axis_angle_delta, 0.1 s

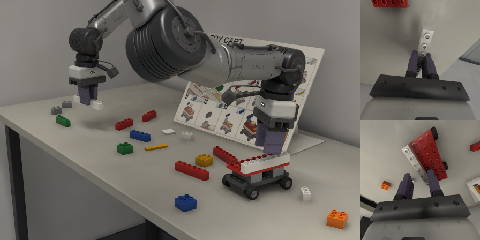R 352 -61 110, -10 -5 -99, -45 89 0, 36. L -198 279 87, -1 0 -100, -52 -85 0, 15. Base. Camera 404 -1137 488, -21 93 -29, 97 22 0

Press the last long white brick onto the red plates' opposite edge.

right position: 0.6 -0.1 1.0; rotation: -0.10 0.32 -0.94 11.9
left position: 5.4 -3.2 1.6; rotation: 0.01 -0.03 1.00 9.3; gripper: 0.0
base: 0.0 0.0 0.0
